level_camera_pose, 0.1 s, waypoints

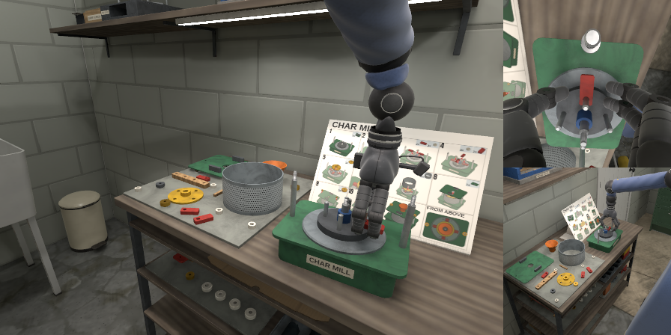R 262 326 535, 1 100 0, -51 0 -86, 59, tips 0 -42 167, 15 40 168, -15 40 169. Base. Camera 433, 0 35 94, 100 -1 0
R566582384501600500449500414059t500500500i500500500m500500500 B500500500

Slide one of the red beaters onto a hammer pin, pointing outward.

R564577385500600501450501413061t500501499m500501500
